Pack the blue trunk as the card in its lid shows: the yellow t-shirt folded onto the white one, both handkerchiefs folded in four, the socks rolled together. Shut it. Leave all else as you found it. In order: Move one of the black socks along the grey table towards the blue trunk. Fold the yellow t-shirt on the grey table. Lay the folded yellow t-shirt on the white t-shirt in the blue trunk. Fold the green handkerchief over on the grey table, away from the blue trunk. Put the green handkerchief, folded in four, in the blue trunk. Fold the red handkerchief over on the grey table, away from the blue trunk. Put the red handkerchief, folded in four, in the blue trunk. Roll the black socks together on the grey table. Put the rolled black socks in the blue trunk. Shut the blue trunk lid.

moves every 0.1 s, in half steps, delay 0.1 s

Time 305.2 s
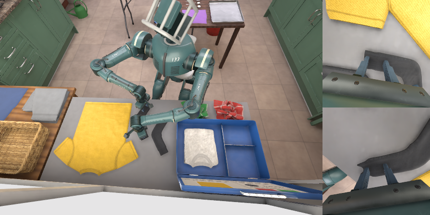C563 R462735370500600500450500413040e398667408 L459736322500600500458500591041e534670333

L500508500
R500506500 L500506500
hold
hold
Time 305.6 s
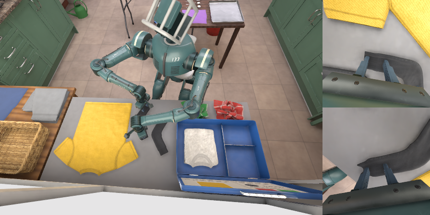C563 R462735370500600500450500413040e398667408 L459737322500600500458500591041e533671333

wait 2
L500504500
L500506500
hold
L500506500500498500500
L500508500
R500506500500500500494 L500508500500500500494
hold
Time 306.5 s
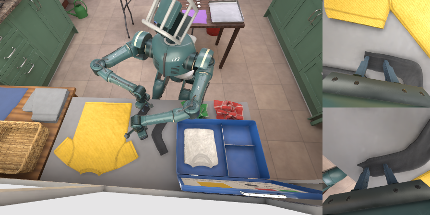C563 R462735370500600500450500413036e398667408 L459737322500600500457500590036e533671333

hold
hold
R498506499502500501495 L501506498500500500495
hold
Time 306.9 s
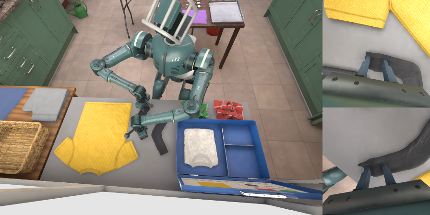C563 R462735370500600500450500413030e398667408 L459737322500600500457500590031e533671333

R500506500500500500495 L501508498500500500494
hold
R499506502500500500495 L500508500501500498495
hold
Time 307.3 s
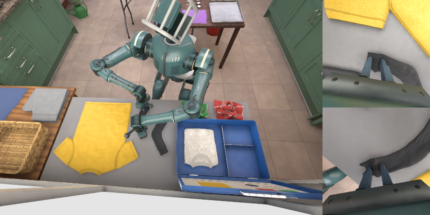C563 R462735370500600499450500413020e398667407 L459737322500600499457501590021e534671333

R499506502500500500494 L501508498500500500495
hold
R499508502503500500496 L501508498500500500495
hold
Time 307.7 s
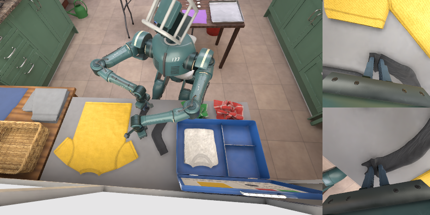C563 R462735370500600499450499413011e398667408 L459737322500600499457500590011e534671333

R499506502502500501496 L501506498501500498497
hold
L501508498500500500495
hold
